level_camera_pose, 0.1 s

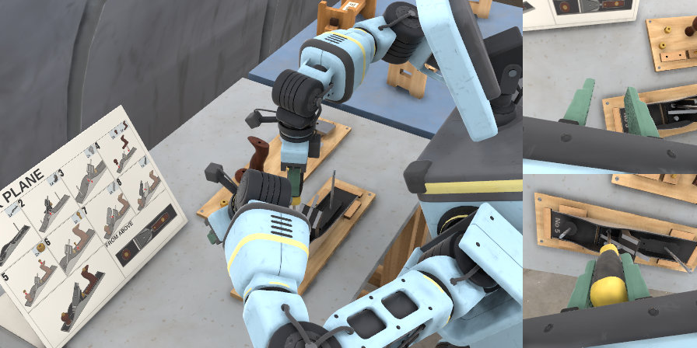R 66 832 993, 1 100 0, 13 -1 99, 29. L -68 845 872, -34 82 45, 79 -1 61, 38. Base. Camera 1025, 0 63 78, 100 0 0
R516708498501600500513499599029 L483711468466582545579499561038 B500500500

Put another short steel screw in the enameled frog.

R516707498500600501488499599000
